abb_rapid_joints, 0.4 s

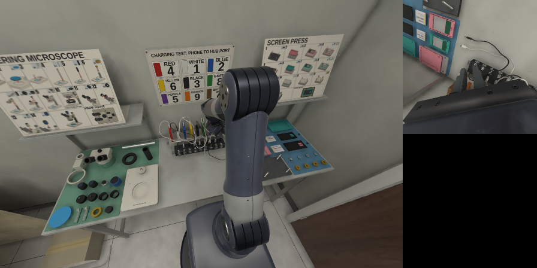R joints 1 33 93 -28 55 -19, 496 -90 186, 3 -38 -92, -57 75 -33, 16. Torso joints 538. Base. Head -12 48. Camera 18 137 762, 65 -14 -74, -21 -98 0
MoveAbsJ [0.7,33.2,92.8,-27.8,55.2,-19.4], vmax, fine, tool0;
g_MoveTo 16.0;
Set_torso [538.2];
Set_base [0.0,0.0,0.0];
Set_head [-12.0,48.1];

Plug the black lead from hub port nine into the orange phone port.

MoveAbsJ [-4.3,42.4,97.2,-46.3,58.2,-18.2], vmax, fine, tool0;
Set_base [0.1,-0.1,0.0];
Set_head [-12.1,48.1];
